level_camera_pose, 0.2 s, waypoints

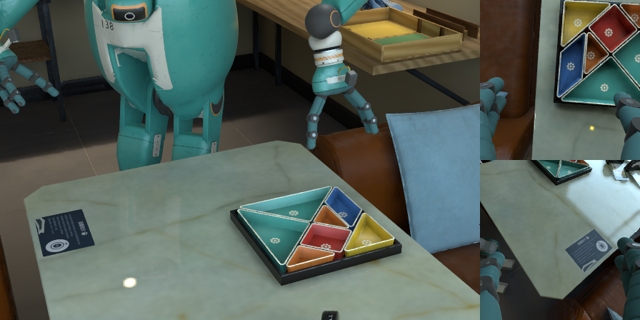R -459 502 1356, 68 68 -29, -24 -17 -96, 126, tips 0 -75 146, 12 74 147, -12 74 147. L 196 571 1273, 16 95 -28, -92 4 -39, 126, tips 0 73 146, 12 -72 147, -12 -72 147. Base. Camera 1441, -1 44 90, 100 3 0
R385626589568568471476483404126t500500500i500500500m500500500 L549643568516595472408504461126t500500500i500500500m500500500 B500500500

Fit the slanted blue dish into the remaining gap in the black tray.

L549643569516595472408504461126t500502499i500498500m500498500
